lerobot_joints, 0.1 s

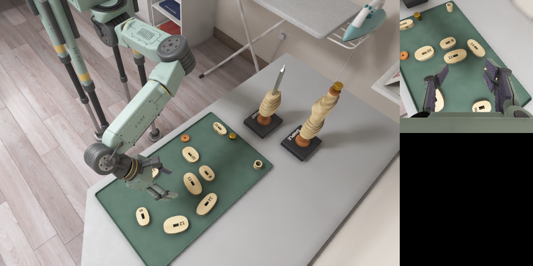R joints -8 105 104 89 104 104 -135, 777 -194 130, 37 52 -77, 84 -54 4, 76. Torso joints 607. Base. Camera 1085 -377 937, -40 40 -83, 67 74 4
{"j1.pos": -8.0, "j2.pos": 105.2, "j3.pos": 104.0, "j4.pos": 89.4, "j5.pos": 103.8, "j6.pos": 104.1, "j7.pos": -135.5, "grip.pos": 63, "t1.pos": 607.2, "forward.pos": 0.0, "left.pos": 0.0, "turn_left.pos": 0.0}

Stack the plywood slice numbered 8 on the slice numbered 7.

{"j1.pos": 3.7, "j2.pos": 104.6, "j3.pos": 109.7, "j4.pos": 77.3, "j5.pos": 98.5, "j6.pos": 104.2, "j7.pos": -140.1, "grip.pos": 63, "t1.pos": 607.9, "forward.pos": -0.1, "left.pos": 0.0, "turn_left.pos": 0.0}
